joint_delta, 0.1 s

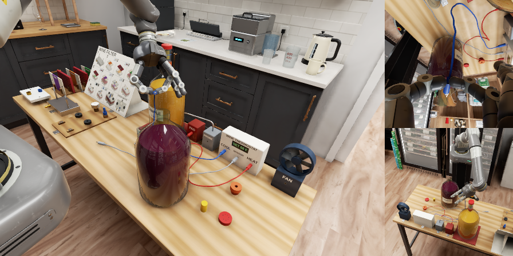R joints -20 48 -2 77 -48 104 30, 580 95 285, -37 -43 -82, 78 -62 -2, 3, tips 0 -17 158, 30 95 176, 0 10 161, -30 95 176. Torso joints 868. Base. Camera 53 -359 610, 72 40 -56, 52 -85 6

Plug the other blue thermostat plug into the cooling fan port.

R535467502558473455429497t500507496i500500500m500487493r500500500 B500500500
